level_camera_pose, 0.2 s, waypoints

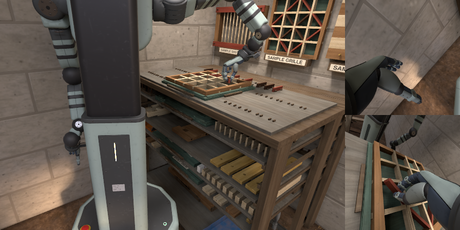R 279 255 1036, -7 99 -13, -99 -5 13, 3, tips 15 31 104, 20 46 105, 8 46 105, -8 36 46. L -479 660 935, -4 100 6, 51 8 -86, 81, tips 13 10 103, 18 -89 104, 3 -89 105, -11 -90 102. Base. Camera 1150, 1 40 92, 100 -3 0
R570564509493599487401495513003t500500500i500500500m500500500r500500500 L380665484496600506551508414081t500500500i500500500m500500500r500500500 B500500500

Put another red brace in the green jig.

R570564509495600497401495514000t500520492i498491496m497489494
